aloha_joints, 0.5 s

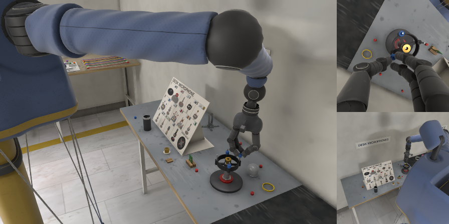R joints 95 63 -117 98 -69 3 12, 682 -530 160, -7 4 -100, -37 93 7, 0, tips 0 -14 177, 15 13 179, -15 4 175. Torso joints 871. Base. Camera -54 -1106 797, 49 74 -45, 82 -57 -3
[1.666, 1.105, -2.049, 1.702, -1.210, 0.060, 0.205, 0.00, 0.000, -0.014, 0.177, 0.015, 0.013, 0.179, -0.015, 0.004, 0.175, 0.871, 0.000, 0.000, 0.000]

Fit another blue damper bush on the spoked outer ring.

[1.657, 1.104, -2.049, 1.700, -1.202, 0.056, 0.204, 0.00, 0.000, 0.000, 0.171, 0.015, -0.005, 0.171, -0.015, -0.002, 0.173, 0.871, 0.000, 0.000, 0.000]
